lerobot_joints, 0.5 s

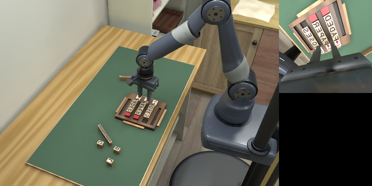R joints -9 31 100 0 49 -68, 450 65 85, 0 0 -100, 98 -22 0, 35. Torso joints 528. Base. Camera 151 1019 1079, 23 -68 -70, -94 -33 1
{"j1.pos": -9.4, "j2.pos": 30.8, "j3.pos": 100.1, "j4.pos": 0.1, "j5.pos": 49.0, "j6.pos": -67.9, "grip.pos": 32, "t1.pos": 528.3, "forward.pos": 0.0, "left.pos": 0.0, "turn_left.pos": 0.0}

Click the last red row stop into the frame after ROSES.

{"j1.pos": 8.2, "j2.pos": 37.1, "j3.pos": 89.3, "j4.pos": -0.4, "j5.pos": 53.4, "j6.pos": -70.6, "grip.pos": 32, "t1.pos": 528.3, "forward.pos": 0.0, "left.pos": 0.2, "turn_left.pos": 0.0}
